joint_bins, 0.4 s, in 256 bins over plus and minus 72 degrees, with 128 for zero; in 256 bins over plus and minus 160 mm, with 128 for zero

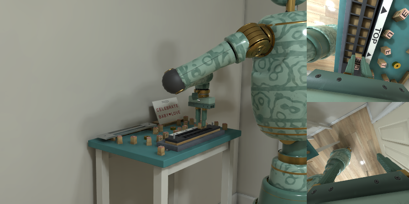R joints 42 88 -10 115 162 -151 90, 339 -457 342, 0 0 -100, 0 -100 0, 110. L joints 52 50 -72 126 94 -112 29, 342 198 62, 0 0 -100, 98 20 0, 17. Torso joints 347. Base. Camera -804 1380 438, 77 -61 -17, -62 -78 1

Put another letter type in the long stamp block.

128 128 128 128 128 128 128 255 127 128 128 127 127 129 127 74 128 128 128 128
